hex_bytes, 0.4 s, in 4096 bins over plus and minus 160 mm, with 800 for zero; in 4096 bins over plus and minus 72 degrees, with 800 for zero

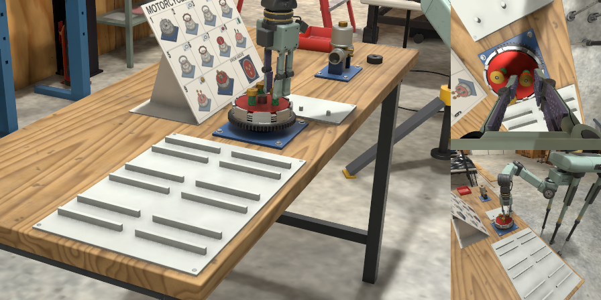R 121 522 1557, 0 100 0, 65 0 -76, 30. Base. Camera 626, 1 40 92, 100 -2 0

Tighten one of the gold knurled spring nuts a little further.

7FF7F97BE7FF802616BFC800800800
